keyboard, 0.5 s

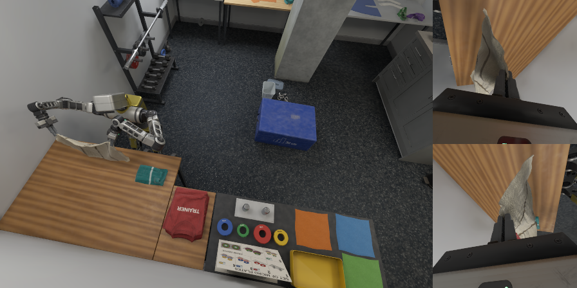R -1132 1171 716, 29 80 -52, 34 42 84, 3. L -709 1171 640, -45 80 -39, 4 -42 -91, 3. Base. Camera 2361, 2 87 49, 100 -2 0

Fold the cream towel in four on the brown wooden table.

R> a4 f17 w2 i1 j3 x3 L> d5 f18 w2 l3 x2
